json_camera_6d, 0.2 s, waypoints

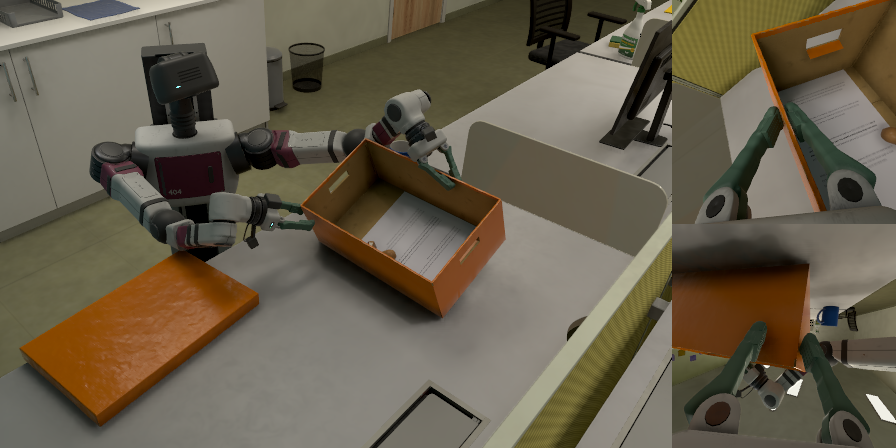R -80 -17 1436, 80 10 59, -38 -67 64, 44. L 271 -97 1367, 55 83 -8, -81 51 -29, 4. Camera 1683, 2 -82 -58
{"right": {"position": [-0.080, -0.017, 1.436], "rotation": [-0.455, 0.738, 0.498, -0.383, -0.668, 0.638], "gripper": 0.044}, "left": {"position": [0.271, -0.097, 1.367], "rotation": [0.195, -0.226, -0.954, -0.811, 0.509, -0.287], "gripper": 0.004}}

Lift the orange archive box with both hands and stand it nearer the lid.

{"right": {"position": [-0.079, -0.018, 1.436], "rotation": [-0.455, 0.738, 0.498, -0.383, -0.667, 0.639], "gripper": 0.044}, "left": {"position": [0.269, -0.098, 1.364], "rotation": [0.194, -0.218, -0.956, -0.811, 0.513, -0.282], "gripper": 0.000}}
